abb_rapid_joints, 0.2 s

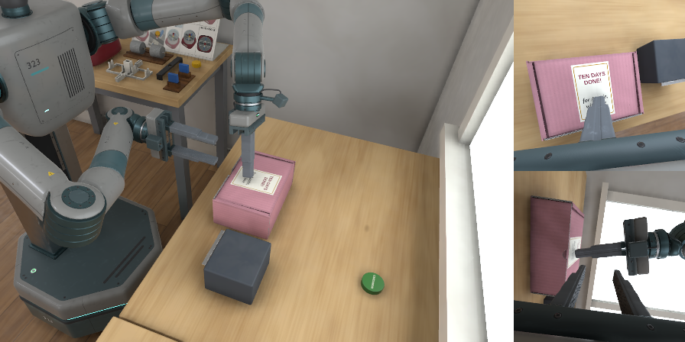R joints 76 15 -102 134 -18 -116 3, 594 8 960, 100 9 -2, 2 0 100, 55. L joints 106 24 -106 91 102 -63 71, 683 34 904, 17 -26 -95, 8 -96 28, 0. Torso joints 580. Base. Camera 989 -640 1564, -29 69 -66, 90 42 5
T_ROB_R: MoveAbsJ [76.4,15.0,-102.0,134.1,-18.1,-115.7,2.5], vmax, fine, tool0;
T_ROB_R: g_MoveTo 55.2;
T_ROB_L: MoveAbsJ [106.1,24.3,-105.8,91.3,102.3,-62.8,70.6], vmax, fine, tool0;
T_ROB_L: g_MoveTo 0.0;
Set_torso [579.6];
Set_base [0.0,0.0,0.0];

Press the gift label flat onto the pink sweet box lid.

T_ROB_R: MoveAbsJ [76.4,15.0,-101.9,134.1,-18.1,-115.6,2.5], vmax, fine, tool0;
T_ROB_L: MoveAbsJ [105.7,24.6,-106.1,92.7,101.5,-62.2,71.8], vmax, fine, tool0;
